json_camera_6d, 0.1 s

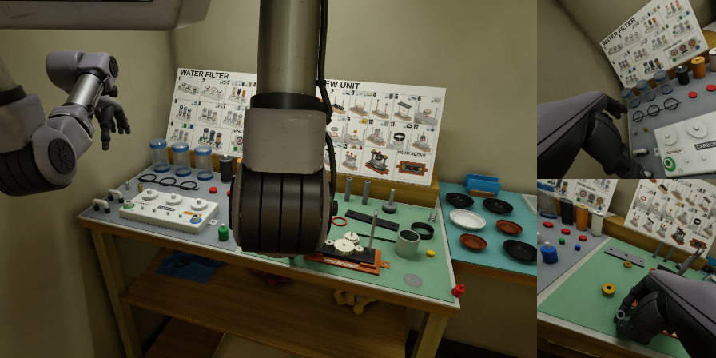R 64 178 841, -24 81 54, 45 -40 80, 2, tips 15 33 124, 21 57 126, 5 44 66, -12 41 58, -27 38 54. L -411 -111 917, -1 88 47, -3 47 -88, 96, tips 15 12 123, 26 -105 124, 5 -106 125, -16 -106 122, -40 -102 103. Base. Camera 569, 1 -88 -47
{"right": {"position": [0.064, 0.178, 0.841], "rotation": [-0.861, -0.435, 0.263, 0.446, -0.398, 0.802], "gripper": 0.002, "thumb": [0.015, 0.033, 0.124], "index": [0.021, 0.057, 0.126], "middle": [0.005, 0.044, 0.066], "ring": [-0.012, 0.041, 0.058], "little": [-0.027, 0.038, 0.054]}, "left": {"position": [-0.411, -0.111, 0.917], "rotation": [1.000, 0.019, -0.020, -0.026, 0.467, -0.884], "gripper": 0.096, "thumb": [0.015, 0.012, 0.123], "index": [0.026, -0.105, 0.124], "middle": [0.005, -0.106, 0.125], "ring": [-0.016, -0.106, 0.122], "little": [-0.040, -0.102, 0.103]}, "base": [0.000, 0.000, 0.000]}

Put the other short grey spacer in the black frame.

{"right": {"position": [0.064, 0.155, 0.829], "rotation": [-0.861, -0.435, 0.263, 0.446, -0.398, 0.802], "gripper": 0.000, "thumb": [0.016, 0.041, 0.122], "index": [0.021, 0.048, 0.122], "middle": [0.005, 0.044, 0.064], "ring": [-0.012, 0.042, 0.057], "little": [-0.027, 0.039, 0.053]}, "left": {"position": [-0.411, -0.111, 0.917], "rotation": [1.000, 0.019, -0.020, -0.026, 0.467, -0.884], "gripper": 0.096, "thumb": [0.015, 0.012, 0.123], "index": [0.026, -0.105, 0.124], "middle": [0.005, -0.106, 0.125], "ring": [-0.016, -0.106, 0.122], "little": [-0.040, -0.102, 0.103]}, "base": [0.000, 0.000, 0.000]}
